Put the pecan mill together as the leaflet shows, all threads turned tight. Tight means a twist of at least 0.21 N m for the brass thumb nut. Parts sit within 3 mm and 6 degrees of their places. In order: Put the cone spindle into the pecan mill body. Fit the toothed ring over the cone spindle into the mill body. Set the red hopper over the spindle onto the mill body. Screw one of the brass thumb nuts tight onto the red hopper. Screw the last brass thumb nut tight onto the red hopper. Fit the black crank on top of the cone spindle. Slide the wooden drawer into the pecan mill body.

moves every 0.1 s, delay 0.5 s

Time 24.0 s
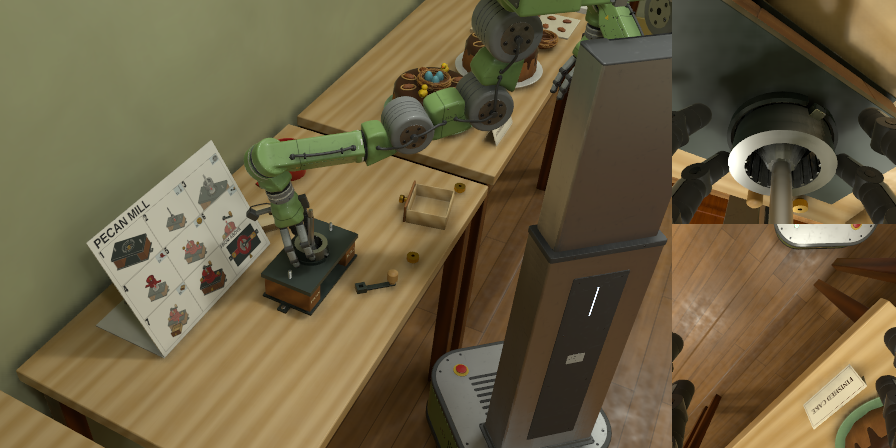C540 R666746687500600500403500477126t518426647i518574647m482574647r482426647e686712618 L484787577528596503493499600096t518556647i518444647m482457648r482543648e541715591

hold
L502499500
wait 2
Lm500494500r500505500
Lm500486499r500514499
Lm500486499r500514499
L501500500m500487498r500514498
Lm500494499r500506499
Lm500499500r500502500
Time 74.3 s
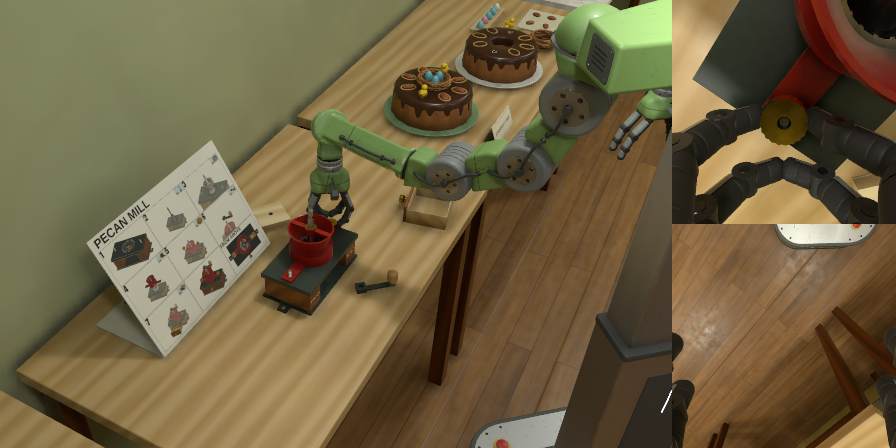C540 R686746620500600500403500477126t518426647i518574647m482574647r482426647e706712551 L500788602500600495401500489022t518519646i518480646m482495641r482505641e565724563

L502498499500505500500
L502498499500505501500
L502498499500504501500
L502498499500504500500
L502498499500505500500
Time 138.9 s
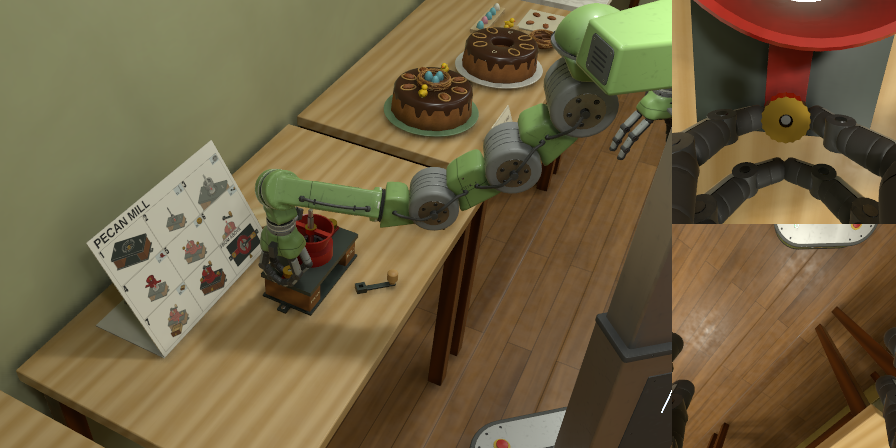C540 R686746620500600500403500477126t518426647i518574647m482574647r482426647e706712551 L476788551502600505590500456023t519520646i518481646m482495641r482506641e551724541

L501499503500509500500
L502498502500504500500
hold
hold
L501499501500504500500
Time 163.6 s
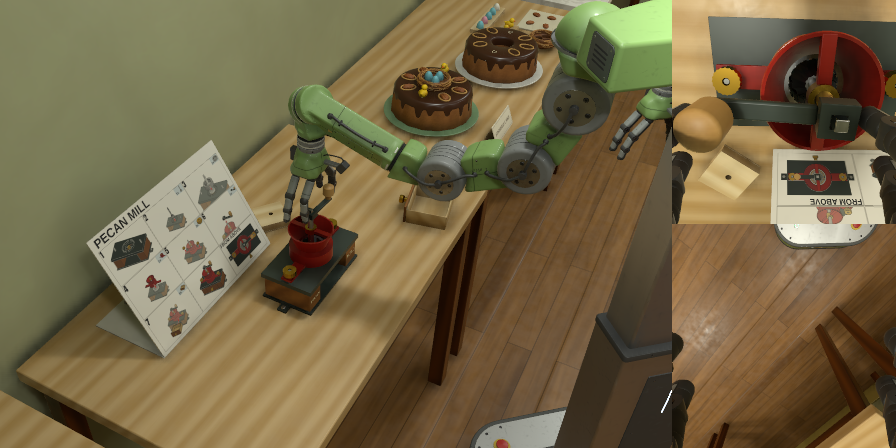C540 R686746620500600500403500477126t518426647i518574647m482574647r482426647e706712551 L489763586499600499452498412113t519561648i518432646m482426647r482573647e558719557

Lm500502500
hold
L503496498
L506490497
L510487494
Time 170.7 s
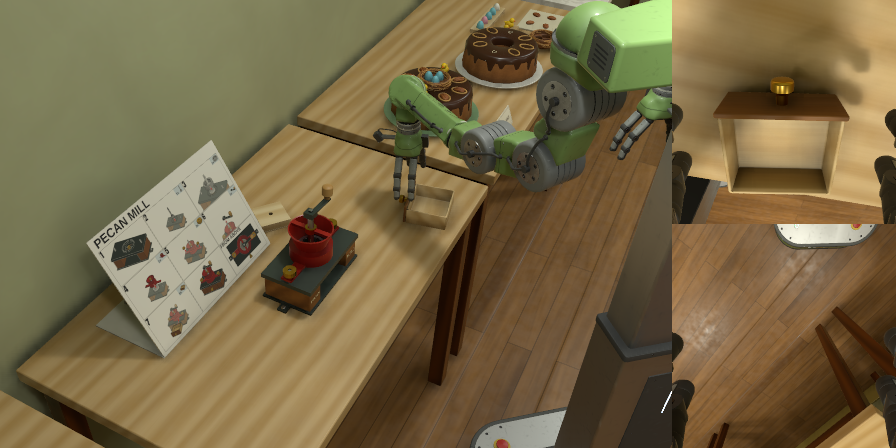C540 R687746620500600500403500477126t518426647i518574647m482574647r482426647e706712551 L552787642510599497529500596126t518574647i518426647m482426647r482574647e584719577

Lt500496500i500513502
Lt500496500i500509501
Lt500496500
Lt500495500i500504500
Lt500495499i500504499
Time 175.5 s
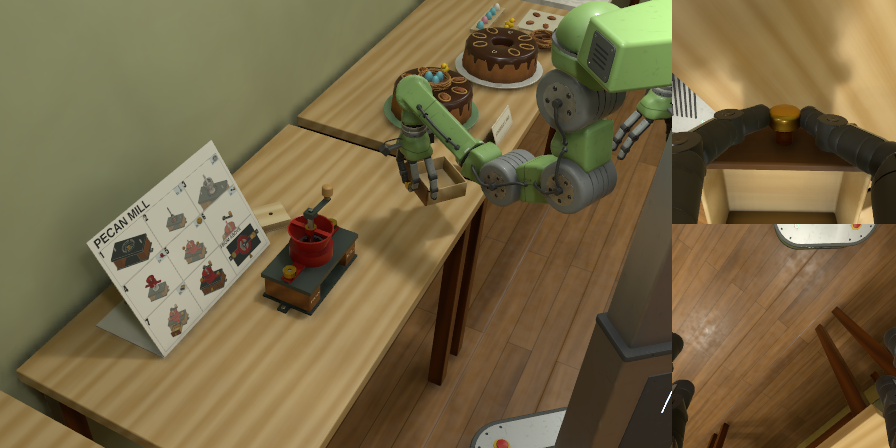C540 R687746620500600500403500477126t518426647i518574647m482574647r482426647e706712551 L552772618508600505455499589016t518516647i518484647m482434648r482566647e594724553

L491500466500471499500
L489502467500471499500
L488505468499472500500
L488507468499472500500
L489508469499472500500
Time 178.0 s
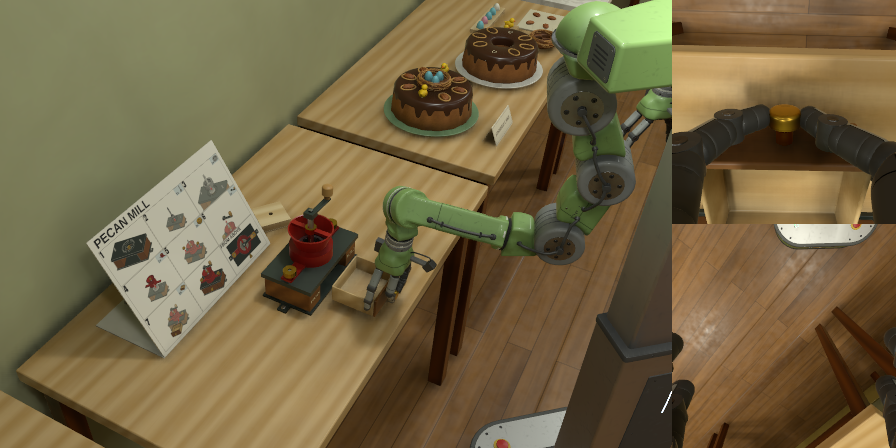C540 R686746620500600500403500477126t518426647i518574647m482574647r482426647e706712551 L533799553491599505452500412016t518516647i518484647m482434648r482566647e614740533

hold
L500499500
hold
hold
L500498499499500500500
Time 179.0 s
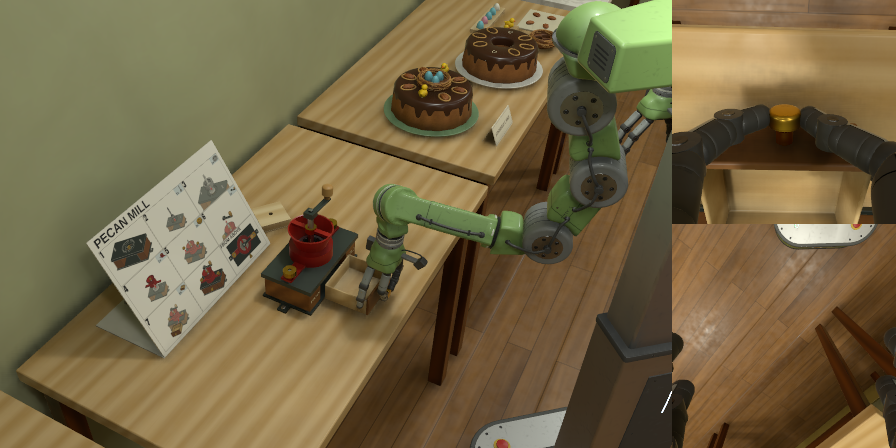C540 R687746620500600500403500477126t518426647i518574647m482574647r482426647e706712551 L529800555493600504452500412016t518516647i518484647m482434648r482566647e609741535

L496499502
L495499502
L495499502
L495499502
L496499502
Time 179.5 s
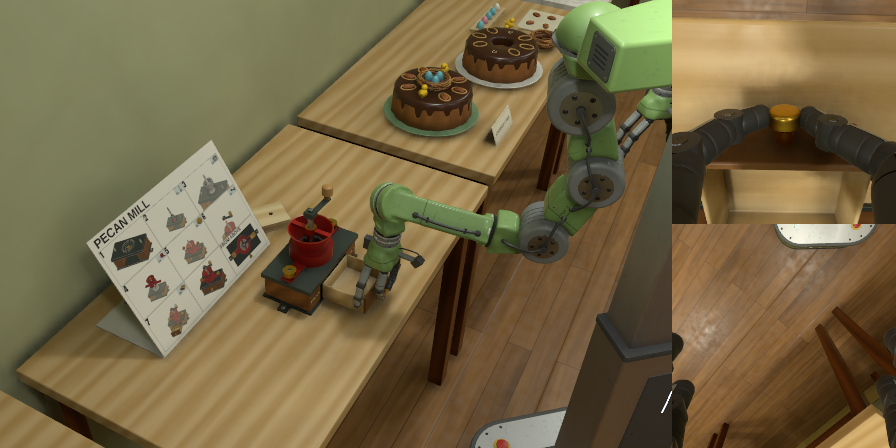C540 R686746620500600500403500477126t518426647i518574647m482574647r482426647e706712551 L527800556493600503452500412016t518516647i518484647m482434648r482566647e606741535

L496499503
L496499503
L495499502
L495499502
L495499502
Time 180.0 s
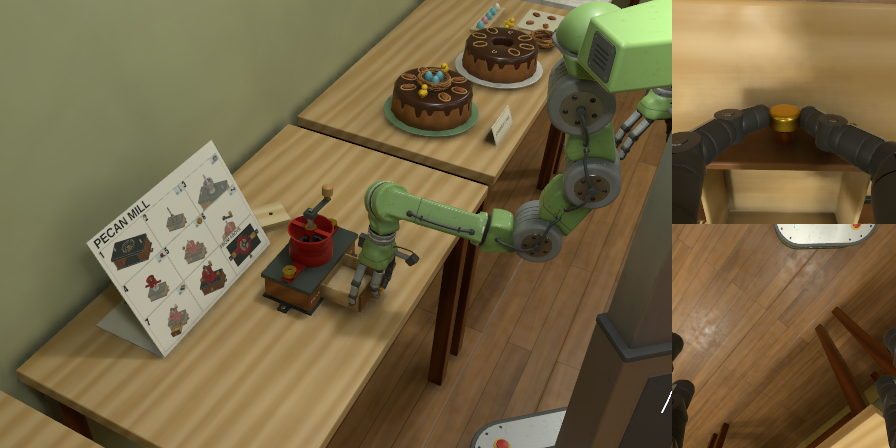C540 R687746620500600500403500477126t518426647i518574647m482574647r482426647e706712551 L524800557493600503452500412016t518516647i518484647m482434648r482566647e603741536

L495499502
L495499503
L496499503
L496499502
L496499502
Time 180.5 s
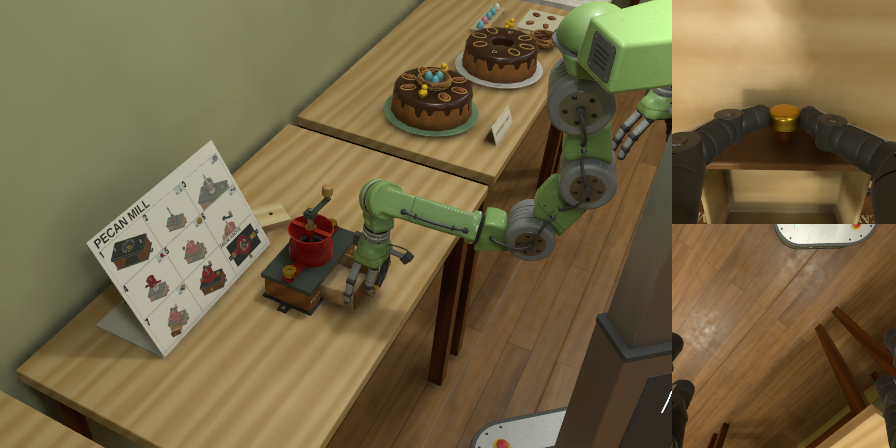C540 R687746620500600500403500477126t518426647i518574647m482574647r482426647e706712551 L522800559493600503452500412016t518516647i518484647m482434648r482566647e600740537

L495499502
L496499502
L496499502
L496499503
L495499503
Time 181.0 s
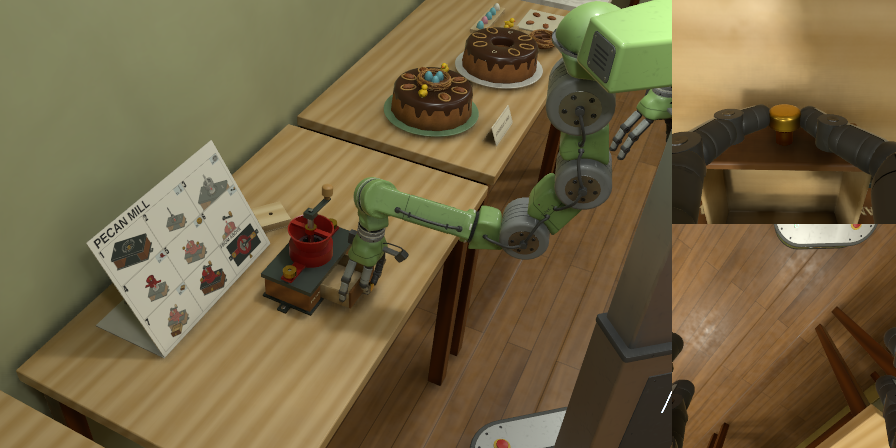C540 R686746620500600500403500477126t518426647i518574647m482574647r482426647e706712551 L519800560493600503452500412016t518516647i518484647m482434648r482566647e597740538

L496499502
L496499502
L495499502
L495499502
L496499502
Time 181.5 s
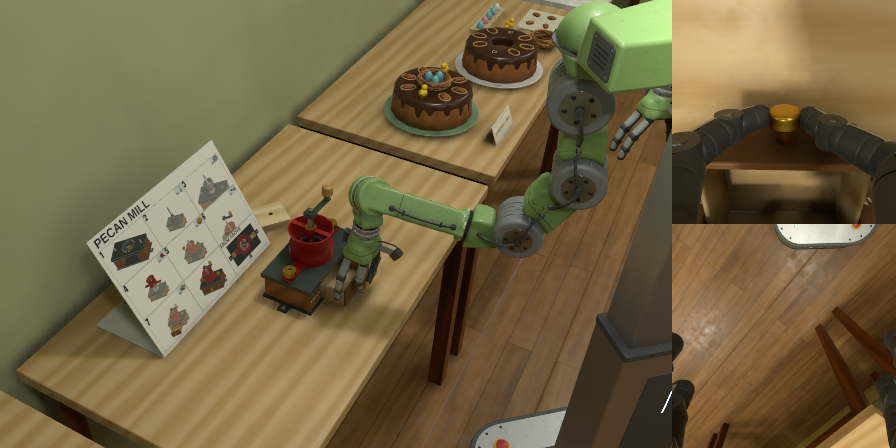C540 R686746620500600500403500477126t518426647i518574647m482574647r482426647e706712551 L516800562493600503452499412016t518516647i518484647m482434648r482566647e594740539

L496499502
L496499502
L496499503
L496499503
L497498501
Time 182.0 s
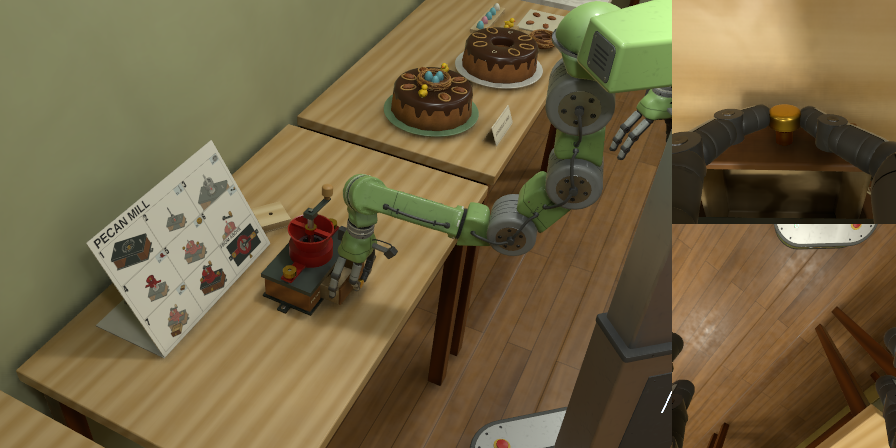C540 R686746620500600500403500477126t518426647i518574647m482574647r482426647e706712551 L513800563493600503452500412016t518516647i518484647m482434648r482566647e592739540

L499498500
hold
hold
Lt500499499i500503499r500490502
L501500499t500499500i500501500m500505501r500495501
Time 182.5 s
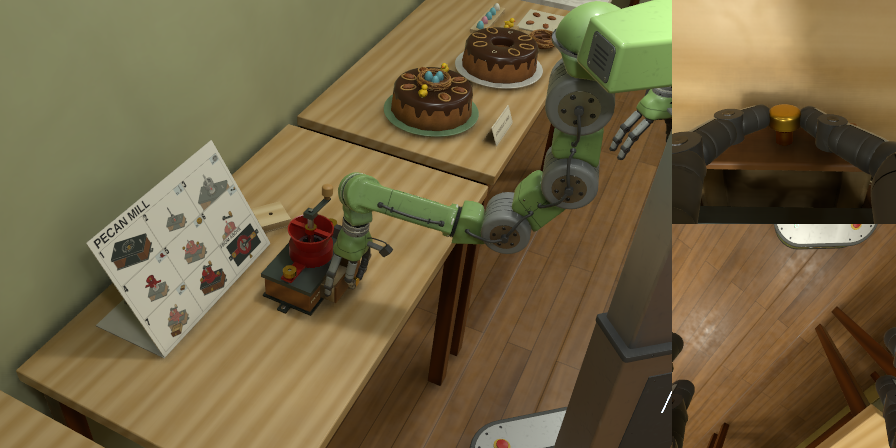C540 R686746620500600500403500477126t518426647i518574647m482574647r482426647e706712551 L511800565493600503452500412016t518516647i518484647m482434648r482566647e589739540

Lt500499500i500501500m500499500r500501500
Lt500501500i500499500
L502500499501500501500m500498500r500502500
L508500496504500506500t500502499i500498499m500498500r500502500
L515500492507500512500t500503500i500497500m500497501r500503501
L519499490508500515500t500513499i500487499m500496500r500504500
L518498491508500515500t500523500i500477500m500497500r500504500
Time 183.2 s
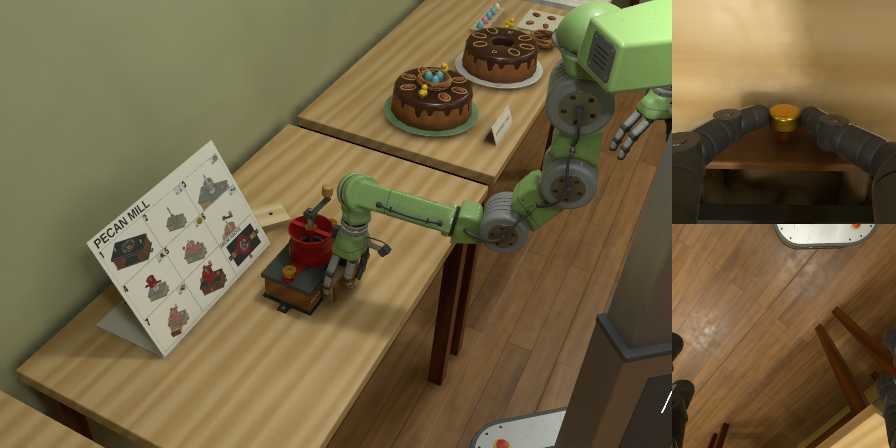C540 R686746620500600500403500477126t518426647i518574647m482574647r482426647e706712551 L511801565493600503452500412018t518517648i518483648m482433647r482567647e589739541

L512498494505500510500t500530499i500469499m500498499
Lt500529500i500469500
Lt500523499i500473499m500499499
Lt500519500i500478499
Lt500516500i500483499m500499500
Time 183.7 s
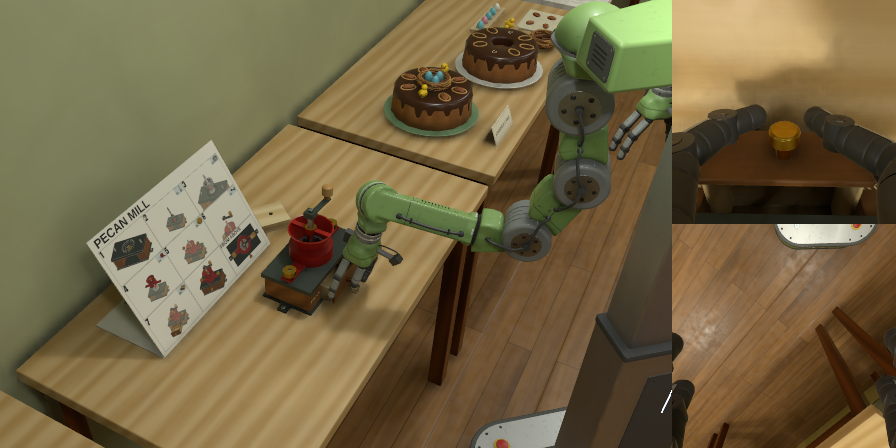C540 R686746620500600500403500477126t518426647i518574647m482574647r482426647e706712551 L516800562477597513452500412034t518526647i518476647m482428648r482572647e607742535

hold
hold
Lt500499500i500502500m500501500r500499500
Lt500489500i500508500m500507500r500493500
Lt500488500i500512500m500512500r500488500
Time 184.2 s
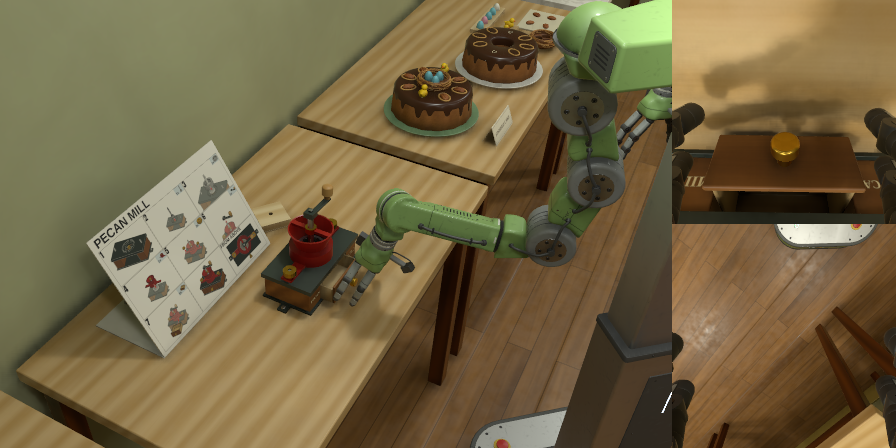C540 R686746620500600500403500477126t518426647i518574647m482574647r482426647e706712551 L517800561471595516452500412117t518566647i518434647m482427647r482574647e610742534

Lt500490500i500512500m500511500r500489500
Lt500494499i500512499m500511499r500490499
Lt500495500i500511500m500511500r500490500
Lt500495500i500505500m500510500r500490500
Lt500494500i500504500m500505500r500496500
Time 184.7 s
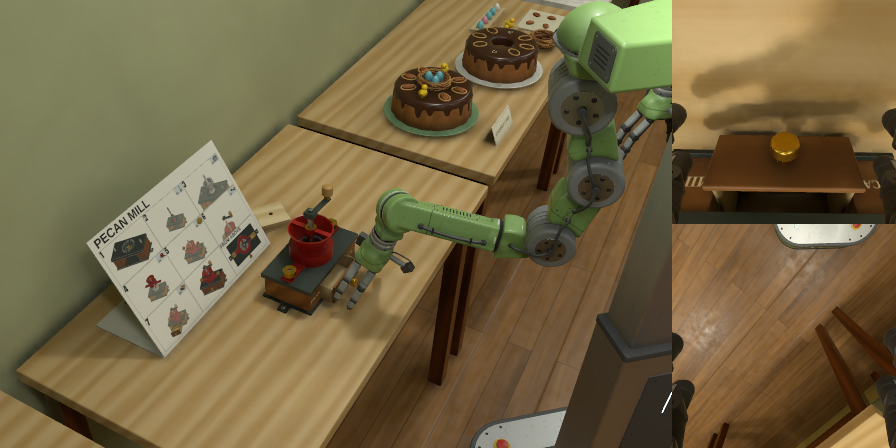C540 R687746620500600500403500477126t518426647i518574647m482574647r482426647e706712551 L517800561471595516452500412119t518567647i518432647m482431647r482569647e610742534

Lm500501500r500500499
Lt500497500i500514500m500511500r500489500
Lt500501500i500501501m500501500r500498500
Lt501500500i500501500m500502500r500497500
Lt500498500i500495500m500496500r500503500
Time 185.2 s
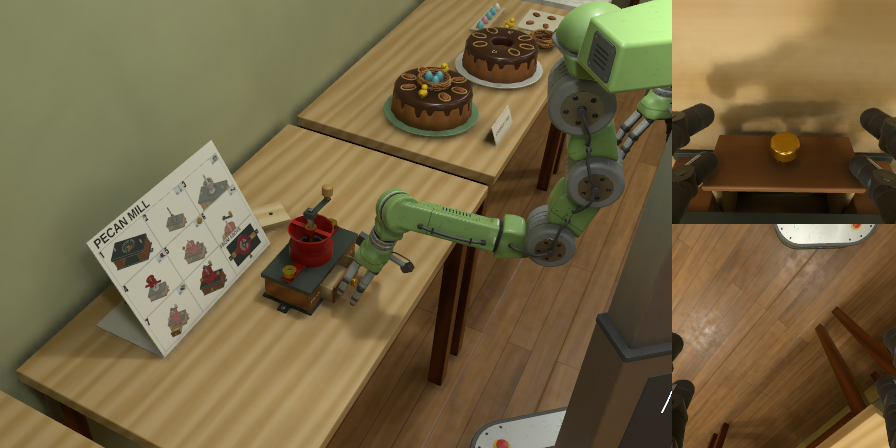C540 R687746620500600500403500477126t518426647i518574647m482574647r482426647e706712551 L517800561471595516452500412093t518556647i518447646m482448647r482553647e610742534

L499500500
L496500501i500498500
L493500503
L492499504
L490499505
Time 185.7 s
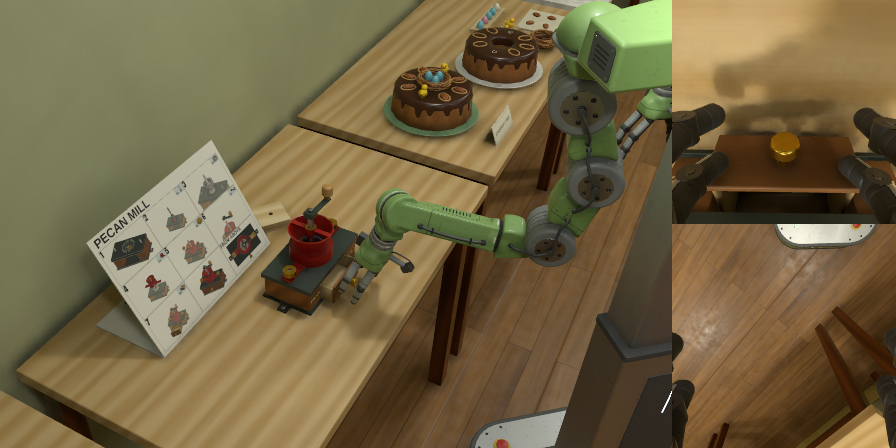C540 R687746620500600500403500477126t518426647i518574647m482574647r482426647e706712551 L517800561471595516452500412085t519553647i518452647m482452647r482549647e610742534

L489499506
L490499506
L491499504
L493500503
L495499502
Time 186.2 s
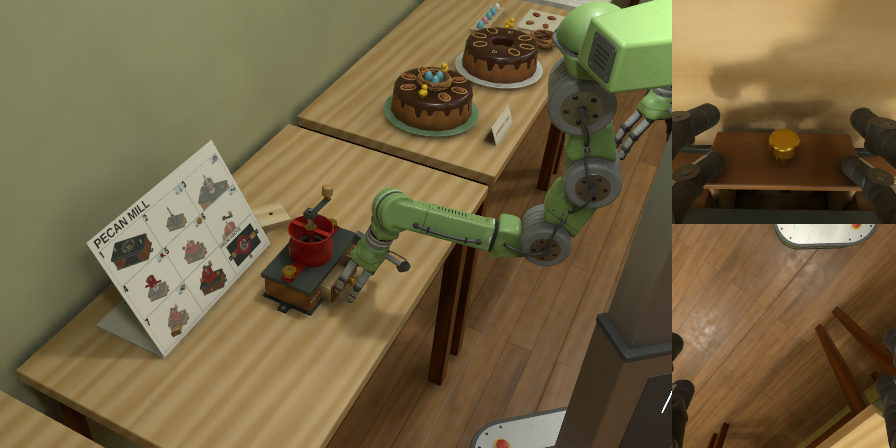C540 R687746620500600500403500477126t518426647i518574647m482574647r482426647e706712551 L514800563471595516452500412085t518551647i518450647m482450647r482550647e606742535

L497499502
L497499502
L498499501
hold
hold
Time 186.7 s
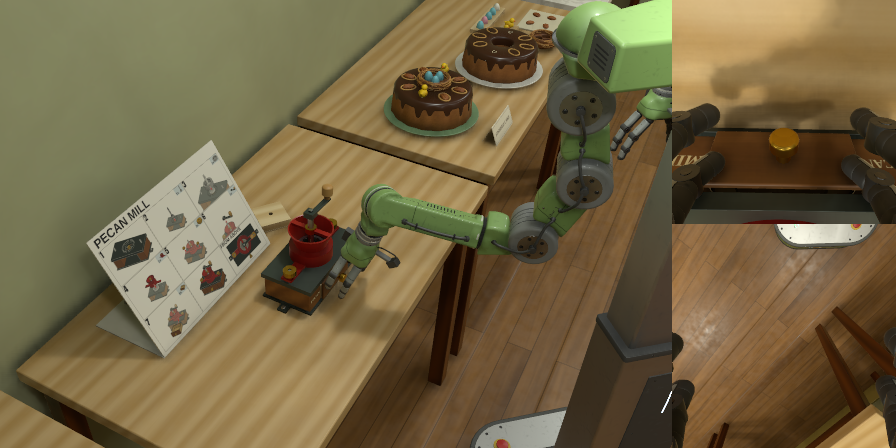C540 R687746620500600500403500477126t518426647i518574647m482574647r482426647e706712551 L509800566472595516452500412085t518551647i518450647m482450647r482550647e602742536

L505489497i500499500m500498500r500501500
L511478494t500506500i500493500m500492500r500508500
L516468491t500512500i500488500m500487500r500513500
L518461490i500489500
L517458491t500507500
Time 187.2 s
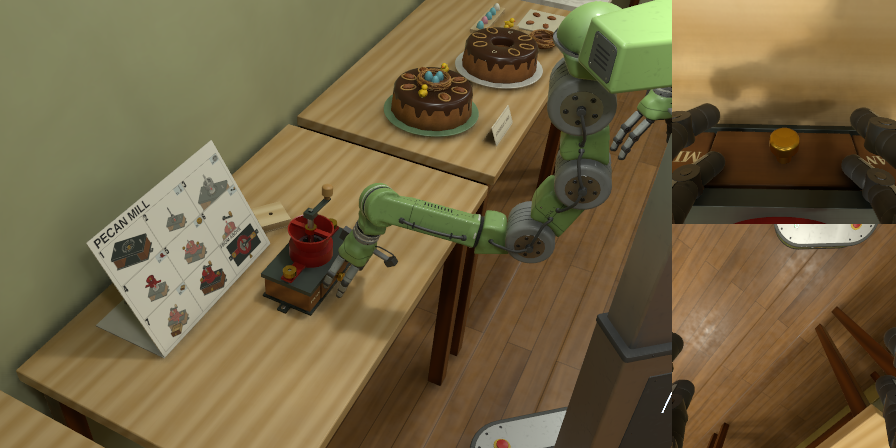C540 R687746620500600500403500477126t518426647i518574647m482574647r482426647e706712551 L509800566472595515452500412085t518551647i518450647m482450647r482550647e601742537

L515459492
L511466494
L508475496
L504486498
L502495498500499500500
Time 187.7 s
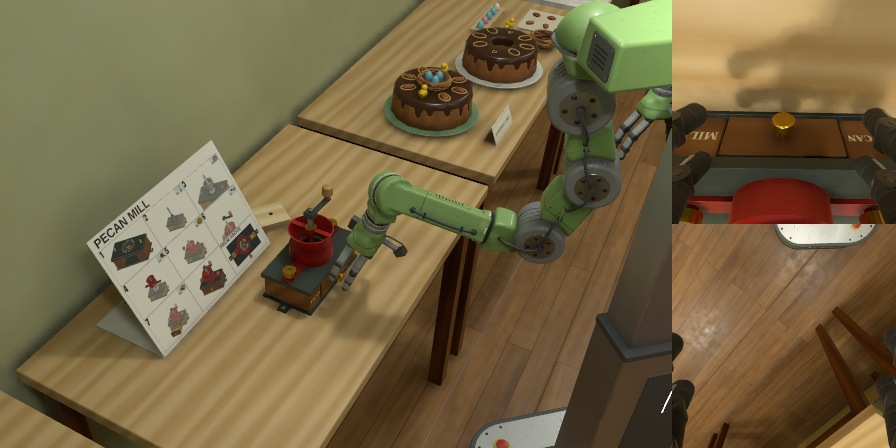C540 R686746620500600500403500477126t518426647i518574647m482574647r482426647e706712551 L515786563471594516452500412107t518562647i518439647m482438647r482562647e607740535

hold
hold
hold
hold
L500500500
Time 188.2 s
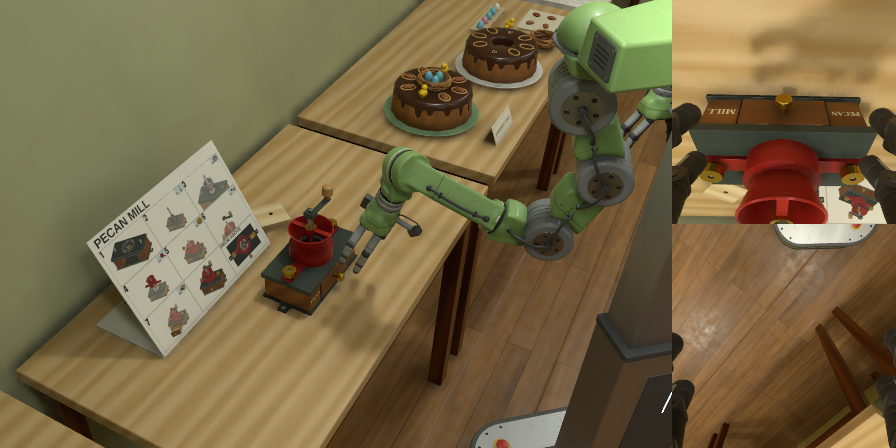C540 R687746620500600500403500477126t518426647i518574647m482574647r482426647e706712551 L519773560471594516452500412110t518564647i518438647m482437647r482563647e609738535

hold
L500500500
L500500500
hold
hold
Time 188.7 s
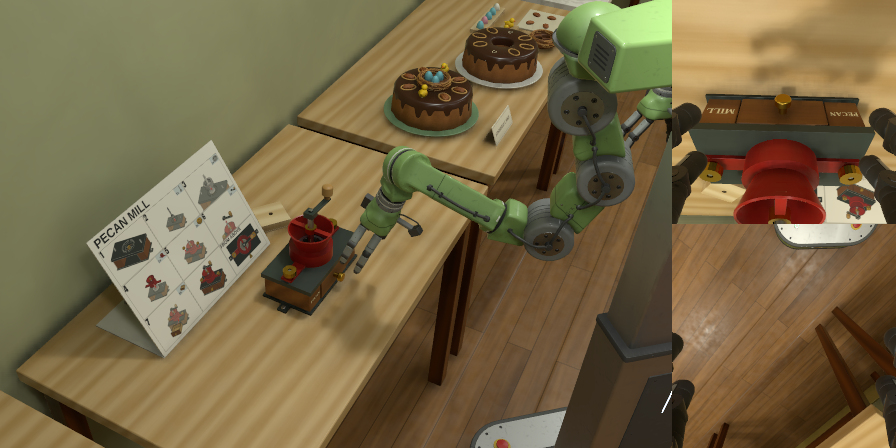C540 R687746620500600500403500477126t518426647i518574647m482574647r482426647e706712551 L519773560471594515453500412110t518564647i518438647m482437647r482563647e609738535

hold
hold
hold
hold
hold
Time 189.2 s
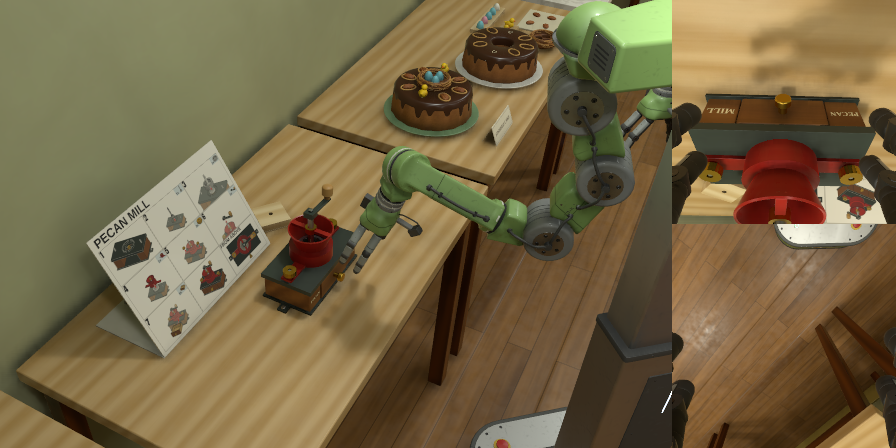C540 R687746620500600500403500477126t518426647i518574647m482574647r482426647e706712551 L519773560471594515453500412110t518564647i518438647m482437647r482563647e608738535

done
